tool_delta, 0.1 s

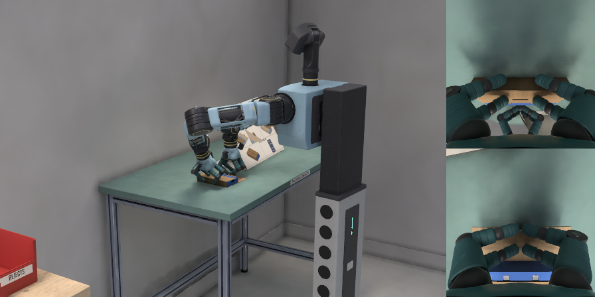R 33 819 2679, 3 100 5, 80 1 -59, 2, tips 19 -9 109, 19 9 108, -19 10 110, -19 -10 110. L -52 808 2562, 25 90 35, -81 -1 59, 37, tips 19 27 111, 19 -27 111, -19 -26 110, -19 26 110. Base. Camera 1684, 0 25 97, 100 1 0

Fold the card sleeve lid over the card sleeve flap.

R482499502499493500501t500499501i500501501m500500500r500500500 L507500512500502500500t500499500i500499501m500490507r500506503 B500500500
